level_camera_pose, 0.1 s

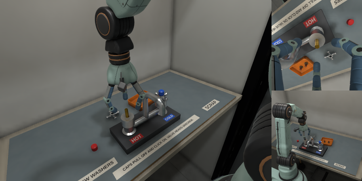R -56 284 393, -1 100 0, -91 -1 41, 71, tips 0 -43 147, 37 22 146, -38 22 147. Base. Camera 456, -4 51 86, 100 8 0
R486571348499600500409499541071t500500500i500500500m500500500 B500500500

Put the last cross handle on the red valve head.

R486565348500600500409500541071m499500500
